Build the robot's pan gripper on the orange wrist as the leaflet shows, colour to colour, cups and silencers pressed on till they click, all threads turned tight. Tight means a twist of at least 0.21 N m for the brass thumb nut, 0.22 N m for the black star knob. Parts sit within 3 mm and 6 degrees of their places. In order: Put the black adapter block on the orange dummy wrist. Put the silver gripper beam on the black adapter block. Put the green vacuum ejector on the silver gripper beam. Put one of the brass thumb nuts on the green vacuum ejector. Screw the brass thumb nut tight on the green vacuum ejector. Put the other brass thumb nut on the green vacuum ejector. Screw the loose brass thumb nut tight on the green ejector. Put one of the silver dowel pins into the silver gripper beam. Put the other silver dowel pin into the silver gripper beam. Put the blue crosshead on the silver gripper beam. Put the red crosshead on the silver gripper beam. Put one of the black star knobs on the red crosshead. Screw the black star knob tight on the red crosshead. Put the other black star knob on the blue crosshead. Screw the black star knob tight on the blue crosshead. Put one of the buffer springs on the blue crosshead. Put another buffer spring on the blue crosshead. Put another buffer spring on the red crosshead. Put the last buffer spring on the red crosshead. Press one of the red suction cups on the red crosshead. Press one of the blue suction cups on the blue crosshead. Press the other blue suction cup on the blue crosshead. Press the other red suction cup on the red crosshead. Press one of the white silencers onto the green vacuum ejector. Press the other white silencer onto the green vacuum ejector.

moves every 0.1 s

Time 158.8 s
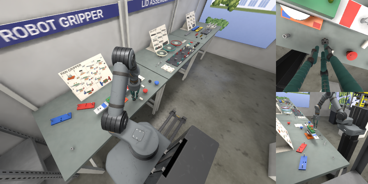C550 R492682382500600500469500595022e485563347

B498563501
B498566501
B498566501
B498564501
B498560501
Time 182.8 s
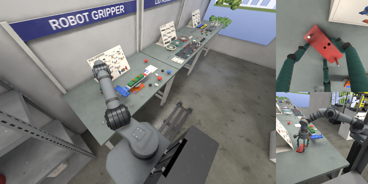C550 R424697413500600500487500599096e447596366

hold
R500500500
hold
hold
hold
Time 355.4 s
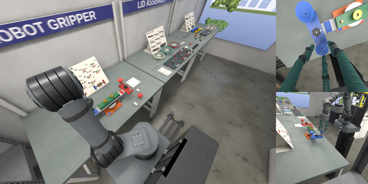C550 R420657322500600500538500592058e452547288

R508476506
R521480517500499500500
R534492528500498500500
R539500534499498500500
R541503535499498499500
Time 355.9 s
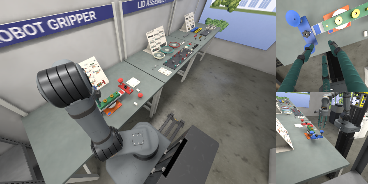C550 R433650333499600500536500593062e459545291

R541505533500498499500
R541506533500497499500
R541506533
R540506534501498499500
R540506534501498500500e510507525
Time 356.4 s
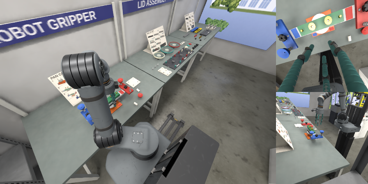C550 R455653351500600500532500595062e465545304

R541506533500498500500e512507528
R541506532500498499500
R540506534501497499500
R540507533
R541507533501498499500
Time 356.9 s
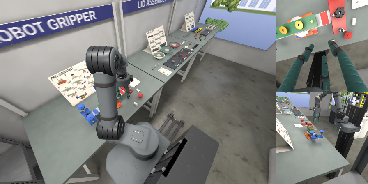C550 R477656369499600499528501596062e473549322

R539509532501498499500
R538513532501498500500
R538517531500497500500
R537521530
R533525528501498499500
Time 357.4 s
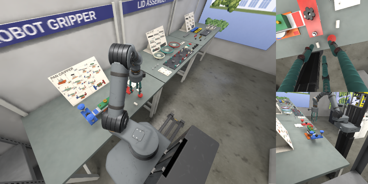C550 R498664387500600498523502597062e486557341

R528527524
R518527516502499500500
R510526509
R504519504
R501512501
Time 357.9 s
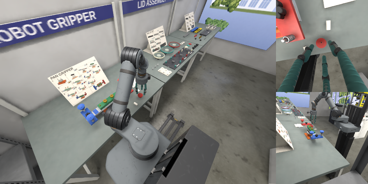C550 R507678395500600499521501598062e493566353

R499506500
hold
hold
hold
hold
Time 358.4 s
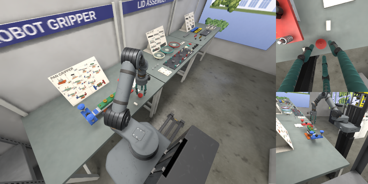C550 R507679395500600500522500598062e494566353

R497509501
R495517502
R495520502
R497518501
R499515500
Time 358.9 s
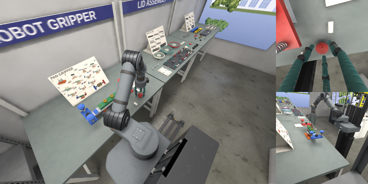C550 R505688395500600500521500598062e493571357

R500513500500500500500
R500508500
hold
hold
R500499499500500500476
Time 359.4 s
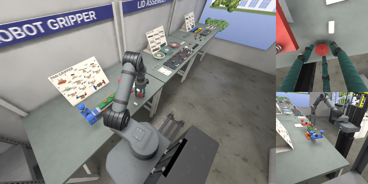C550 R505691396500600500521500598062e494573358

hold
hold
hold
hold
hold
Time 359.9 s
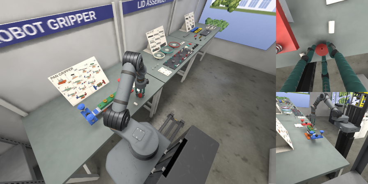C550 R505691395500600500521500598047e494573358

hold
hold
hold
hold
R499487500
R498473500
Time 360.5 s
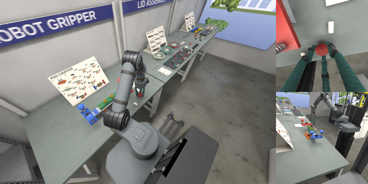C550 R505687395500600500521500598046e493572357

R494462498
R490456497
R488453497
R487454496
R484458496
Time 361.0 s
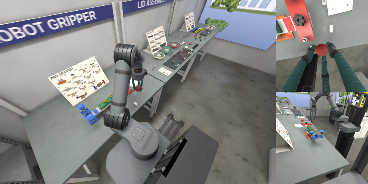C550 R500665394500600501521499598046e488559346

R480464495
R478473495
R480482495
R485490497
R490494498
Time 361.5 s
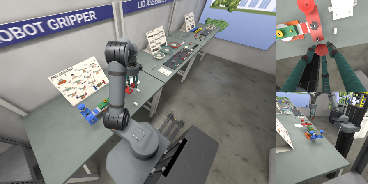C550 R489652391500600500521500598046e482553339

R495498499500500500500
hold
hold
hold
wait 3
R491502502
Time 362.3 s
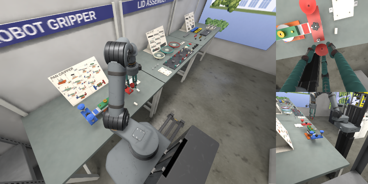C550 R489651391500600500521500598046e481553339

R483505504
R484507503
R492508502501500501500
R498507501501500501500
R500506500
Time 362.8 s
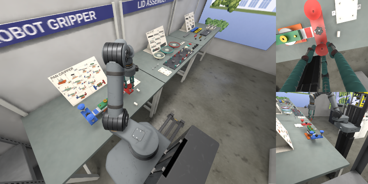C550 R483655392500600500521500598046e479555340

R500506500
R500505500
R500503500
hold
hold
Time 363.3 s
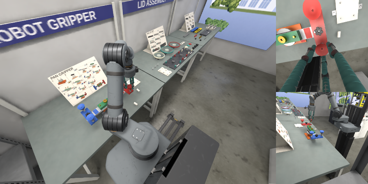C550 R483657393500600500521500598046e478555341

R500502500
R500505500
R500506500
R500507500
R500510500
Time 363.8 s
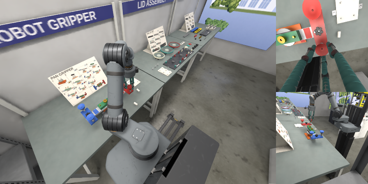C550 R483658393500600501522499598046e478556342

R500512500
hold
hold
R500507500
R500503500
